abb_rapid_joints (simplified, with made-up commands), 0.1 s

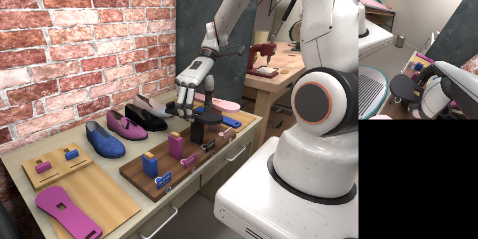R joints 29 21 114 8 86 -156, 440 -90 151, -11 4 -99, 7 100 3, 68, tips 22 22 176, 34 111 178, 9 111 178, -14 57 94, -30 55 84. Torso joints 508. Base. Camera 28 453 495, 60 -64 -48, -73 -68 0
MoveAbsJ [29.0,20.8,114.0,8.3,86.4,-156.5], v10, fine, tool0;
g_MoveTo 68.1;
Set_thumb [21.6,21.5,176.3];
Set_index [33.9,111.1,178.2];
Set_middle [9.1,110.9,177.7];
Set_ring [-14.1,57.2,93.6];
Set_little [-30.2,55.5,84.4];
Set_torso [508.1];
Set_base [0.0,0.0,0.0];

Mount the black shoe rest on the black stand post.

g_MoveTo 58.2;
Set_thumb [21.6,26.4,176.3];
Set_index [33.9,106.2,178.1];
Set_middle [9.1,106.0,177.7];
Set_ring [-14.2,57.3,93.6];
Set_little [-29.9,55.5,83.9];
Set_base [-0.1,-0.1,0.0];
